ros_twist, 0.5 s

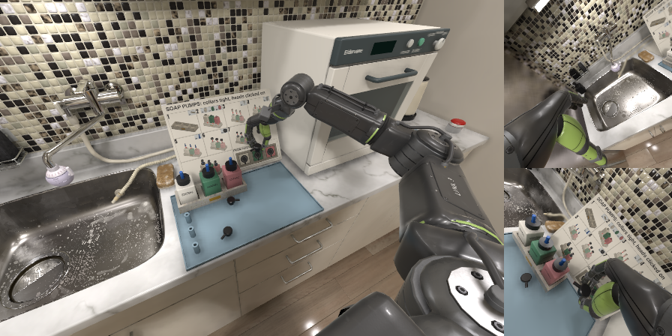R 560 -309 1034, 0 0 -100, 93 37 0, 21, tips 15 30 124, 24 66 125, 6 64 125, -10 43 56, -22 42 51. L 364 421 1268, 0 0 -100, -100 0 0, 96, tips 15 12 123, 21 -106 124, 4 -106 125, -13 -107 122, -28 -104 102. Base. Head -28 41. Camera 96 -39 1405, 66 -35 -66, -47 -88 0

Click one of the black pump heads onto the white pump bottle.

right_twist: {linear: {x: 0.035, y: 0.238, z: 0.000}, angular: {x: 0.00, y: 0.00, z: 1.19}}
right_gripper: {position: 0.005}
right_thumb: {thumb_x: 0.000, thumb_y: 0.006, thumb_z: -0.002}
right_index: {index_x: -0.001, index_y: -0.003, index_z: 0.000}
right_middle: {middle_x: -0.001, middle_y: -0.002, middle_z: 0.000}
right_ring: {ring_x: 0.000, ring_y: 0.000, ring_z: 0.000}
right_little: {little_x: 0.000, little_y: 0.000, little_z: 0.000}
left_twist: {linear: {x: 0.000, y: 0.001, z: 0.000}, angular: {x: 0.00, y: 0.00, z: 0.00}}
left_gripper: {position: 0.096}
left_thumb: {thumb_x: 0.000, thumb_y: 0.000, thumb_z: 0.000}
left_index: {index_x: 0.000, index_y: 0.000, index_z: 0.000}
left_middle: {middle_x: 0.000, middle_y: 0.000, middle_z: 0.000}
left_ring: {ring_x: 0.000, ring_y: 0.000, ring_z: 0.000}
left_little: {little_x: 0.000, little_y: 0.000, little_z: 0.000}
cmd_vel: {linear: {x: 0.000, y: 0.000}, angular: {z: 0.000}}
head: {pan: 0.00, tilt: 0.00}
